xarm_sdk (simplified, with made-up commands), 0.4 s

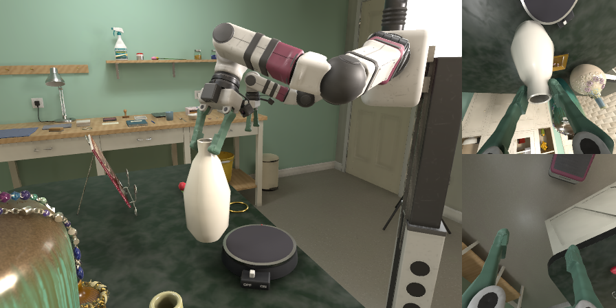R 563 -211 170, 0 0 -100, 0 100 0, 100. L 412 544 285, 12 49 -86, -97 23 0, 34. Camera 120 1103 451, 37 -88 -28, -92 -38 -1
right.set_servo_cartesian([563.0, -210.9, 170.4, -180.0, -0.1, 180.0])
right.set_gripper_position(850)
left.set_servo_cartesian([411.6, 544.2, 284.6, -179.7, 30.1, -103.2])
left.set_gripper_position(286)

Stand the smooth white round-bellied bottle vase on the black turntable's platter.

right.set_servo_cartesian([562.2, -211.8, 170.7, -180.0, 0.0, 180.0])
left.set_servo_cartesian([341.0, 502.8, 282.5, -179.8, 30.2, -94.2])
left.set_gripper_position(0)
